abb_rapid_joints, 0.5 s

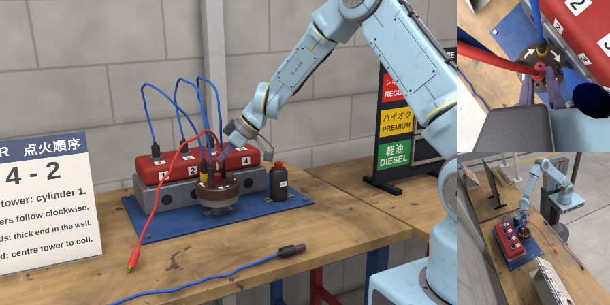R joints 96 42 23 100 45 25 -106, 261 -579 171, 58 -32 -75, -47 -88 1, 16. Torso joints 540. Base. Camera 615 354 489, -36 -89 -29, -92 38 -4
MoveAbsJ [95.7,41.7,22.7,100.4,45.3,25.1,-106.3], vmax, fine, tool0;
g_MoveTo 16.3;
Set_torso [540.4];
Set_base [0.0,0.0,0.0];

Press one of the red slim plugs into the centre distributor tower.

MoveAbsJ [95.4,43.5,23.5,99.1,46.2,24.2,-106.3], vmax, fine, tool0;
g_MoveTo 0.0;
Set_base [-0.1,0.0,0.0];
